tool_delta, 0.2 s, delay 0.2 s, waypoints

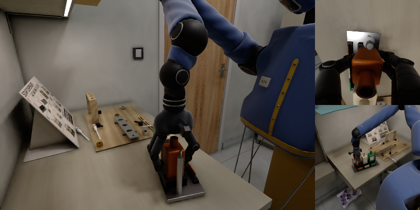R 46 326 429, 1 100 0, -97 1 -24, 46, tips 0 -35 176, 15 34 178, -15 34 178. Base. Camera 401, 0 31 95, 100 0 0

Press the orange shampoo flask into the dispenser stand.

R500500492500500500503t500498500i500502500m500502500 B500500499
